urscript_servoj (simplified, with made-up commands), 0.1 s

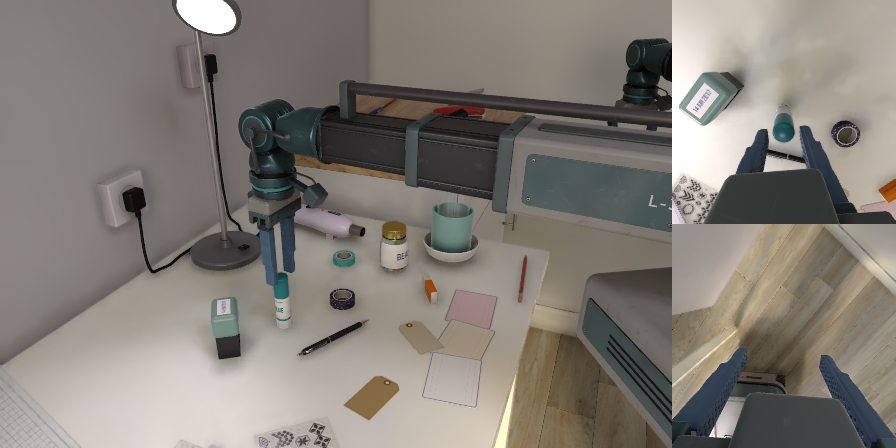R joints 0 178 165 0 -90 0, 794 -169 106, 0 0 -100, 0 -100 0, 80. L joints 52 87 107 0 -89 0, 418 640 106, 1 1 -100, 79 -62 0, 34. Torso joints 606. Camera -338 618 556, 89 -8 -44, -11 -99 -3
right: servoj([-0.0005, 0.178, 0.165, 0.0001, -1.5708, 0.0005])
right: rq_move(0)
left: servoj([0.9072, 0.087, 0.107, 0.0002, -1.5590, -0.0027])
left: rq_move(146)
set_torso([0.606])

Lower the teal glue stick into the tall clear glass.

left: rq_move(192)
